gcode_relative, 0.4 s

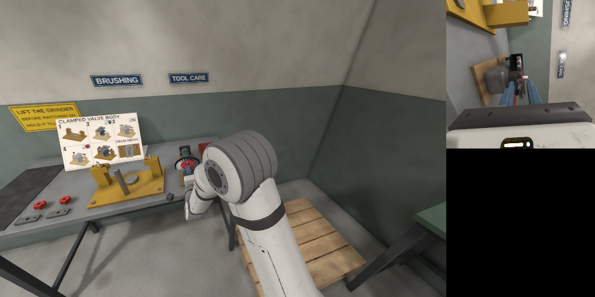R 543 405 897, 90 43 -1, 1 1 100, 26. Base. Camera 13 163 1367, 85 12 -52, 14 -99 0

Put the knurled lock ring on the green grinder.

G91 G1 X-27.1 Y-22.5 Z1.7 A0.2 B5.7 C0.8 S25.7
